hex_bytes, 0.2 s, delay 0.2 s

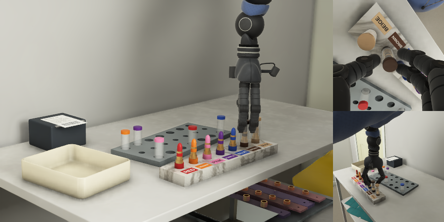R 222 380 1451, 0 100 -9, 2 -9 -100, 28, tips 0 -26 177, 15 24 178, -15 24 179. Camera 472, 1 24 97, 100 -2 0

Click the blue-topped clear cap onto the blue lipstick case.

7C5731727800800800D1A800800800800800800800800800
